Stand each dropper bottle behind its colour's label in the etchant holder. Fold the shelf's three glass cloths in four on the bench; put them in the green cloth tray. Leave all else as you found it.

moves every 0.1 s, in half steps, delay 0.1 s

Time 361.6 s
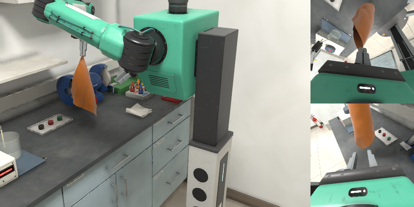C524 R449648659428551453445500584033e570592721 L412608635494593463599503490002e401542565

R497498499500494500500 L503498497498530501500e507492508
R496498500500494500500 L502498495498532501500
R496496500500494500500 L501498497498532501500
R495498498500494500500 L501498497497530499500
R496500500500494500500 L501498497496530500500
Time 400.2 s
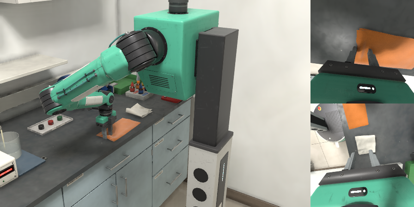C524 R480662701487597480416500554042e575578721 L439712625502600503550497587036e404626543

L503502503502500499500
L503502501502500499495
L503502501
L503502501502498499495
L505502502
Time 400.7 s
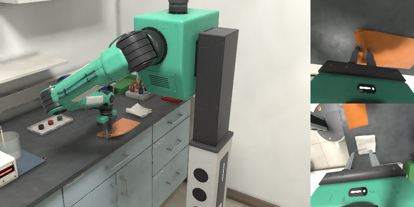C524 R481661701487597480416500554042e575578721 L440712626502600504550495587019e404626543

L505502502502500499494
L505502502504500499500
L504502500
L502502499502500499500
hold
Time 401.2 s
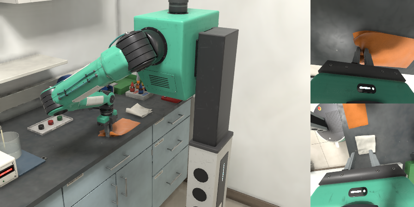C524 R480662701487597480416500554042e575578721 L441712627503600506549493587013e404627543

hold
L499500492500500500493
L496500489500500500493
L496500491500500500495
hold
